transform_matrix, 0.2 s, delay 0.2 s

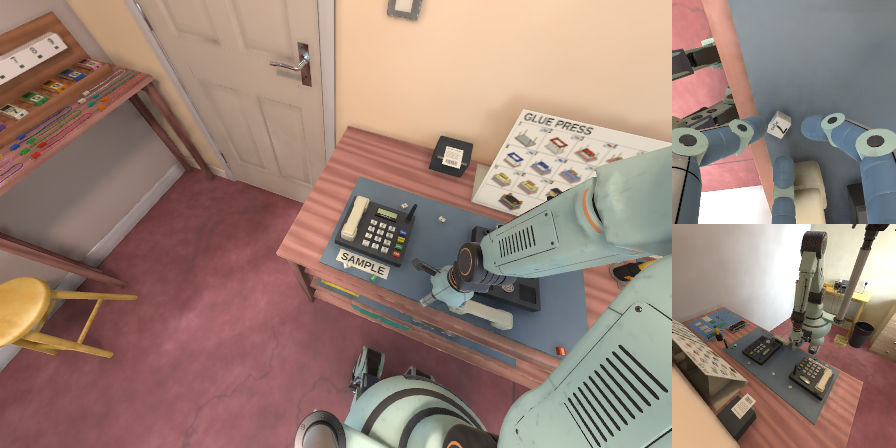R 270 42 843, -1 0 -100, 77 -64 0, 33, tips 0 -24 146, 21 12 147, -21 12 146. Base. Camera 32 235 1508, 45 18 -88, 38 -92 0
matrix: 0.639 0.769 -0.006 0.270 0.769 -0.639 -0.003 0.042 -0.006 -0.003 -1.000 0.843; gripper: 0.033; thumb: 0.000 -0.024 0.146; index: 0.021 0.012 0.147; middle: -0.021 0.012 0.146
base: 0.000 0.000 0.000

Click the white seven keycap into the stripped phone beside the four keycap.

matrix: 0.645 0.764 -0.006 0.270 0.764 -0.645 -0.003 0.042 -0.006 -0.003 -1.000 0.834; gripper: 0.017; thumb: 0.000 -0.015 0.146; index: 0.014 0.008 0.147; middle: -0.014 0.008 0.147
